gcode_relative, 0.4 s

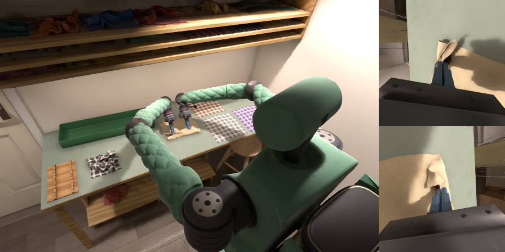R 823 -171 38, -61 6 -79, -78 12 61, 2. L 840 -52 38, -61 6 -79, 78 -12 -61, 2. Base. Camera -78 426 1045, 61 -41 -68, -52 -85 4

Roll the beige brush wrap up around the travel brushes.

T1 G91 G1 X1.1 Y-0.3 Z-0.8 A-0.1 B0.2 C0.0 S5.9
T2 G91 G1 X0.3 Y0.0 Z-0.4 A-0.3 B0.5 C0.0 S5.9
